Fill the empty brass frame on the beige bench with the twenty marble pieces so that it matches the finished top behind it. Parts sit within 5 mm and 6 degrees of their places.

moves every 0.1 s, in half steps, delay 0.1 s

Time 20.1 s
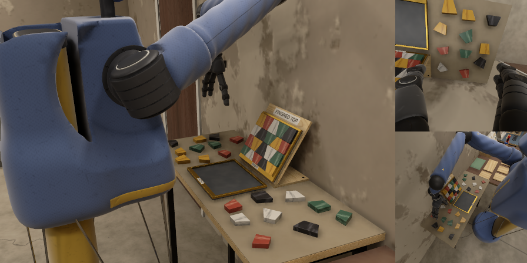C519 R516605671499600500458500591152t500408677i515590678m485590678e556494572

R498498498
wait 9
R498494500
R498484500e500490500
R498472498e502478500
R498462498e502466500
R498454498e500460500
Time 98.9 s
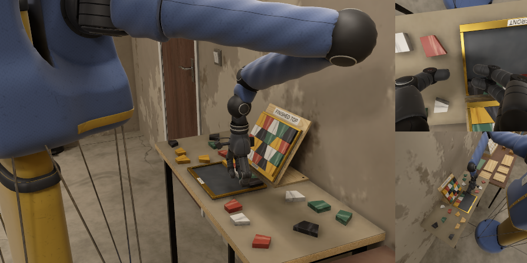C519 R531650551500600501497499600045t500466659i515533660m485533660e575521459

R508498398500582500500
R511498396500584500500
R508498398500584500500
R508496398500584500500
R508498398500584500500
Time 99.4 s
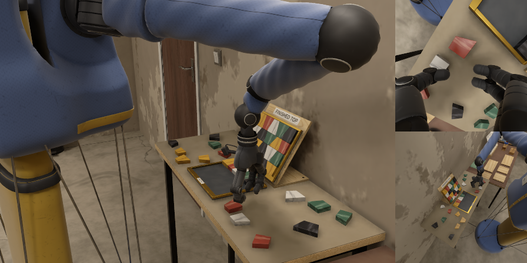C519 R534650524500600501568500574045t500466659i515533660m485533660e558516426

R510498398500582500500
R509498396498582500500
R510496400498580498500
R507498414500570498500
R506502432500556500500e431478439
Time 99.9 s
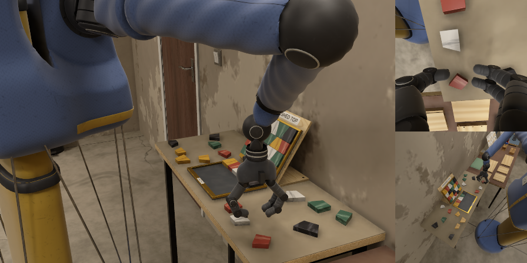C519 R537650496500600500600500506045t500466659i515533660m485533660e536508401

R503506454500538500500e455490462
R504510470500526500500
R499512484500512500500
R497510495
R496508499
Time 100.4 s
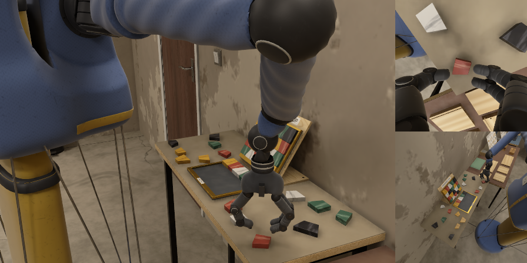C519 R538653487500600500598500481045t500466659i515533660m485533660e531506396

R498506502
hold
hold
R496498499500502500500
hold
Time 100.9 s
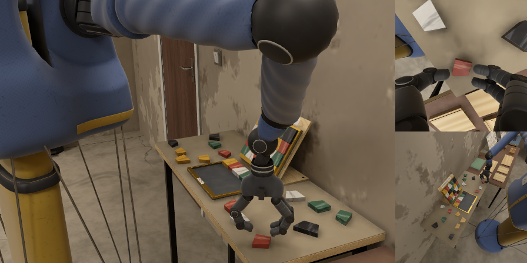C519 R538654487500600500598500481045t500466659i515533660m485533660e531507397

hold
hold
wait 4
R500512502500498498500
R502526502500496498500
R502530500
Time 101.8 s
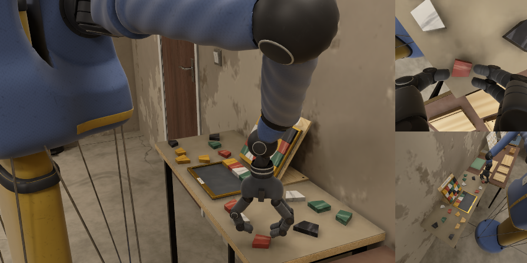C519 R538657487501600500598500482045t500466659i515533660m485533660e533507398

R500524500t500505500i500496500m500496500
R498514502500500500500t500506500i500495500m500495500
R496508501t500506500i500495500
Rt500499500i500499500m500495500
Rm500495500
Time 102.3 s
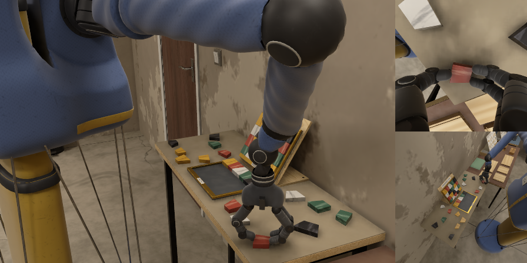C519 R539661487501600500598499482037t500470659i515531660m485528660e535508400

Rt500501499i500498500m500499500
Rt500503498i500497499m500499499
hold
hold
R498494500t500503499
R498488500
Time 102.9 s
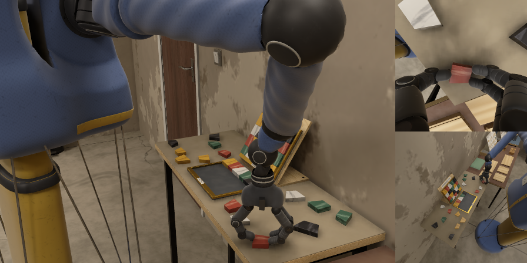C519 R538661487500600500598500482037t500469658i515530659m485527660e535508400

R498478502t500504499m500498500
R497468504500498500500i500497500
R496460507500490500500t500505498m500497499
R494458517500478500500i500496499m500495498
R495464534498458500500t500505498i500495498
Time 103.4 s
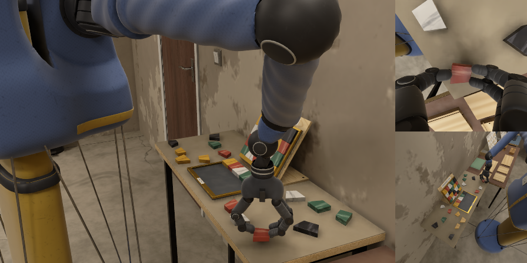C519 R538653489500600501599500490036t500470658i515529660m485528660e532507398

R494474550498438500500t500506498m500494498
R495484564498418500500
R494490572498404500500
R490494578500400500500
R489496577500400502500e560520567
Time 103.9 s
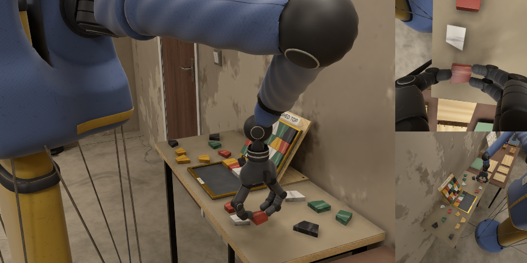C519 R537650505501600500579499561036t500470659i515529660m485527660e546512410

R491496576498400502500e563518574
R492496578498400500500e560518577
R490498578500400500500e552518576
R491498576500400500500e550512575
R493496576500400500500
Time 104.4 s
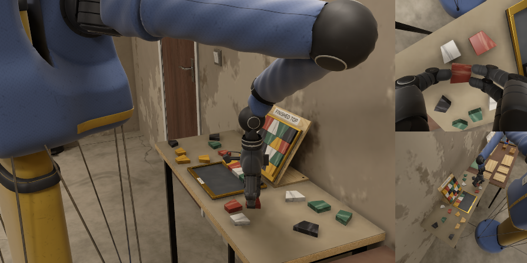C519 R535650526500600500497500600036t500470659i515529660m485527660e562517432

R493496576500400500500
R491496576500398500500
R491498576500398500500e537508581
R492496578500400500500e536502587
R494496578500400500500e532502586
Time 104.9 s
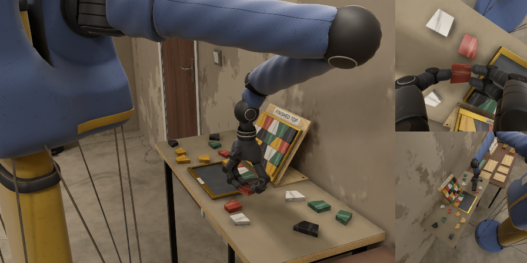C519 R534650546500600500418500557036t500470659i515529660m485527660e574520456

R493498576500400500500e526506585
R491498574500402500500e523506580
R493496564500416500500e517502567
R496500552500432500500e512502551
R495504534502454498500e504504531
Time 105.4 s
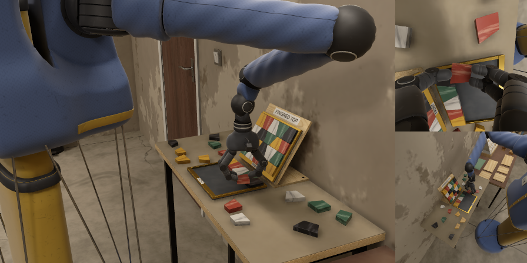C519 R533650564499600500402499479036t500470659i515529660m485527660e580520478

R494506519502472498500
R496508509500488500500
R497508504500496500500
R498506502
R498504500
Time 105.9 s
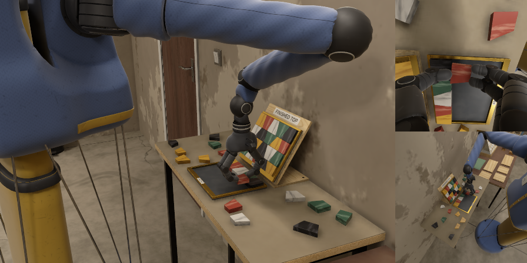C519 R533653567500600500406500466036t500470659i515529660m485527660e580522481

hold
hold
hold
R498506500500492500500
R498516500500486500500
R498516500500488500500
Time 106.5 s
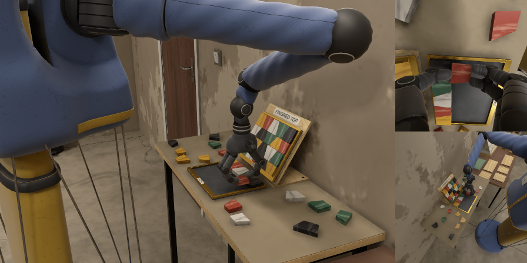C519 R533655567500600500407500462036t500470659i515529660m485527660e580523481

R500510500
R500506500
R500504500
R500504500
R498504498
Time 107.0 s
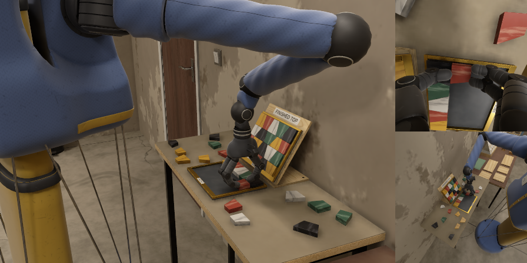C519 R533658567500600500409500459036t500470659i515529660m485527660e580525481

hold
hold
R498500500
hold
Rt500505498i500496499m500495498
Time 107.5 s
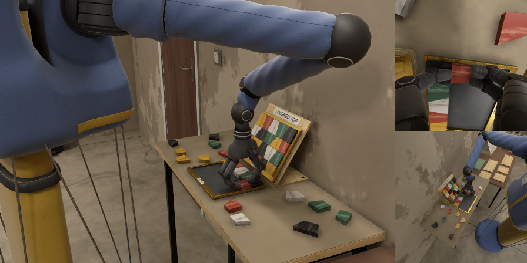C519 R534659567500600501409500459036t500470659i515529660m485528660e580525481

R498498500t500502500i500499500m500498500
R498496500t500499500i500501500m500501500
R498488500t500498500i500502500m500502500
R496480501t500499500i500501500m500501500
R492470509500490500500t500498500i500501500m500503500
R488466518500478500500
